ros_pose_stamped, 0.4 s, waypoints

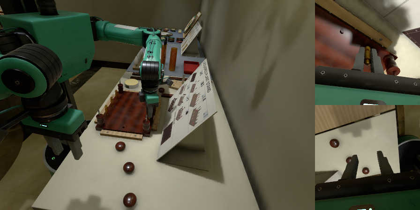R 567 -456 188, 0 0 -100, -99 -17 0, 43. L 620 -91 59, 0 0 -100, 62 -79 0, 14. Base. Camera 844 -609 514, -28 76 -58, 93 37 5
right_pose: {position: {x: 0.5674, y: -0.4563, z: 0.1881}, orientation: {x: -0.764, y: 0.645, z: 0.000, w: 0.001}}
right_gripper: {position: 0.0429}
left_pose: {position: {x: 0.6203, y: -0.0912, z: 0.0585}, orientation: {x: 0.946, y: 0.325, z: -0.001, w: 0.001}}
left_gripper: {position: 0.0139}
base: {forward: 0.0000, left: 0.0000, turn_left: 0.000}

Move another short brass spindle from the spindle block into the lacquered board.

right_pose: {position: {x: 0.5673, y: -0.4563, z: 0.1881}, orientation: {x: -0.764, y: 0.645, z: 0.000, w: 0.002}}
left_pose: {position: {x: 0.6204, y: -0.0906, z: 0.0482}, orientation: {x: 0.946, y: 0.326, z: 0.000, w: 0.001}}
left_gripper: {position: 0.0000}
base: {forward: 0.0000, left: 0.0001, turn_left: 0.000}
